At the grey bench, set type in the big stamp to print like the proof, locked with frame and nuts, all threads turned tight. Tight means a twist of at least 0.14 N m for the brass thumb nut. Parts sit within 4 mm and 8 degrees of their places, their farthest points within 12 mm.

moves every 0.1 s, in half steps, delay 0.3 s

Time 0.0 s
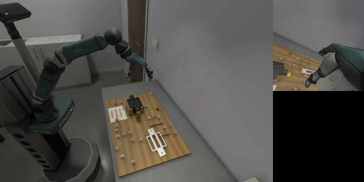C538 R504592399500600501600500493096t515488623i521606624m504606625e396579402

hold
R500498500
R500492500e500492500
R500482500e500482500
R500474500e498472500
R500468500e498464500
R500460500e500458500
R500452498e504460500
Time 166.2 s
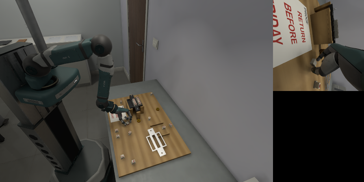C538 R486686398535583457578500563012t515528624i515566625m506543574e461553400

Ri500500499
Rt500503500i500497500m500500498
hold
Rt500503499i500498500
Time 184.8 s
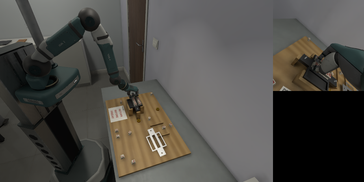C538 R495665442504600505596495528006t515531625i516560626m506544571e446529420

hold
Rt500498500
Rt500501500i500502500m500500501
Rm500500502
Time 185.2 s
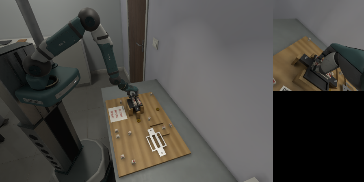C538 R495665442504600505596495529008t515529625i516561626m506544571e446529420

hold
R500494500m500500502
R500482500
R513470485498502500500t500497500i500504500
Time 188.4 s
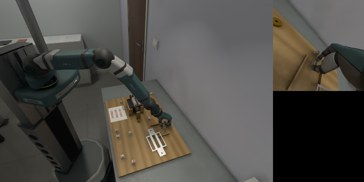C538 R549684389502599484599500516006t515533625i516563626m507544574e463564392

R496504504465456491500
R494504503456446484500
R494506503454448478500m500500499
R494508503453452472500
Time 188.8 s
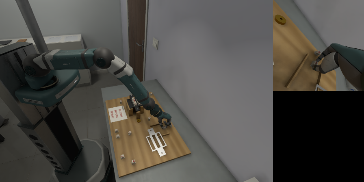C538 R549684389509596473595500532005t515533625i515562626m507544573e463564393

R494508503455458468500t500502499
R496506500470476479500t500501500i500499500
Rt500499500i500501500
R500500498t500497500i500504500
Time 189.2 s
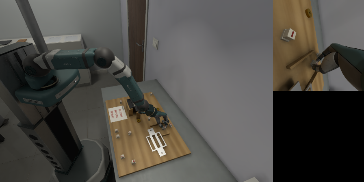C538 R549684389540577451578500562005t515533625i515562626m507544572e463565395

R500500500500500500500t500495500i500506500
R500500500t500493500i500506500m500500501
Rt500495500i500503500m500500502
hold
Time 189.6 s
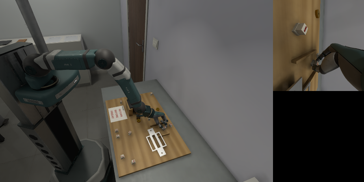C538 R549685388544573449576500565009t515531625i515565626m507544572e463566395

R500498498504504504500
R506494497526522518500i499499500
R510490495549546532500t500501500
R511488493561562534500i500499500
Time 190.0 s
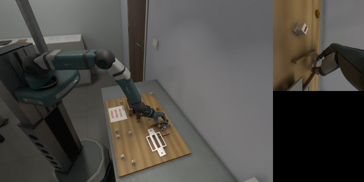C538 R549685388543574449576500565016t515526625i515568626m507544574e463566395

R509488491561570526500
R505492489560574516500
R503494490557576509500
R501498490556578499500
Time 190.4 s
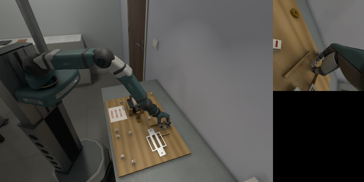C538 R550683388509596474596499529015t515526625i515568626m507544574e463564392

R497500490557578491500
R493504491556576481500
R491506491558572472500
R489510491557566463500
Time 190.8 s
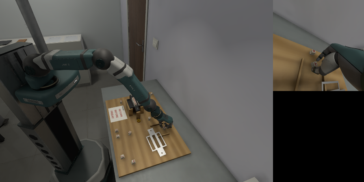C538 R549683387504599514596500473014t515527625i515568626m507544574e463564389

R489510493554556459500
R491506495535534471500
hold
R500500500502502498500
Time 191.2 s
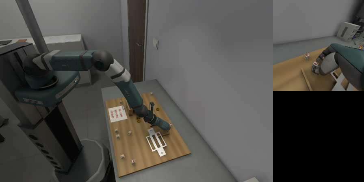C538 R549684387541581542572499431014t515527625i515568626m507544574e463566387

hold
R500500500500500500500
R502500498
R504500498t500506500i500494500
hold
R502500500t500506500i500494500
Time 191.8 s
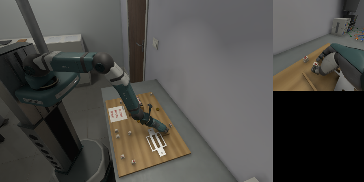C538 R549684387547576544568500427014t515527625i515568626m507544574e463567387

Rt500506500i500493500
Rt500503499i500496499
Rt500503499i500496499m500499499
R500500500498498502500t501504499i501496499m500499498
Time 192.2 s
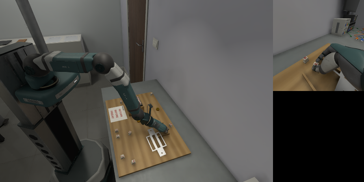C538 R549684386547576544568500427006t515532625i515561626m507544574e463568387

R504500502481484516500
R506498501467466529500
R506496501457456534500t500504499i500497499
R506496501457452530500
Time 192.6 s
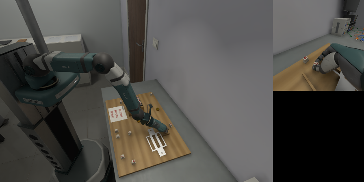C538 R549684386547577544568500427003t515533625i516559626m507543573e463568387

R504498504458448524500
R504498504458446520500
R504500504457444514500
R503500506459442508500
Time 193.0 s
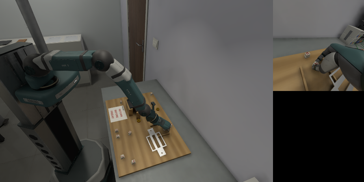C538 R550684386514596526589499454003t515534625i516559626m507543572e463565388

R501502506458442504500
R499502506458442500500
R496504504457442494500
R496504504457444490500
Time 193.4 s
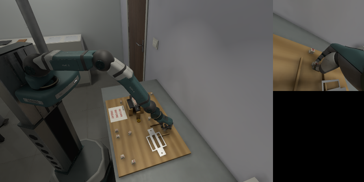C538 R550684386500600498600500495002t515534625i516559626m507543572e463565390

R496504504454446484500
R494506505454450478500
R492508503453454472500
R492508501455460472500t500502499i500498499
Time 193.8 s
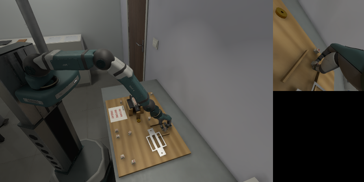C538 R550685386512594468593500536002t515534625i516559626m507543572e463565392

R496506500472476481500t500501500i500499500
Rt500499500i500501500
R500500500498498498500t500497500i499503500
Rt500495500i499505500
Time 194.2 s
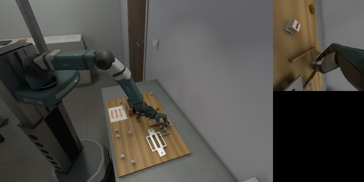C538 R549685386541575449578500563003t515534625i516559626m507543572e463567394

Rt500492500i499508500m500500501
Rt500495500i500506500m500500502
hold
hold
